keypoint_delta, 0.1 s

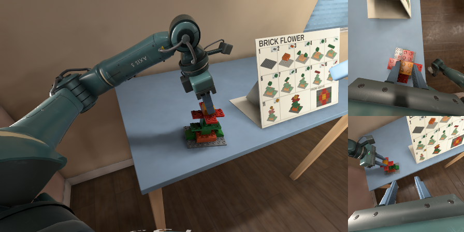R 268 100 222, -12 81 58, 98 1 19, 46. L 100 280 376, 38 92 3, 10 -1 -99, 31. Base. Head 29 40. Camera 411, 0 65 76, 100 0 0

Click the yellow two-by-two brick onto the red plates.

R500500500 L501501500499500486496500514 B500500500
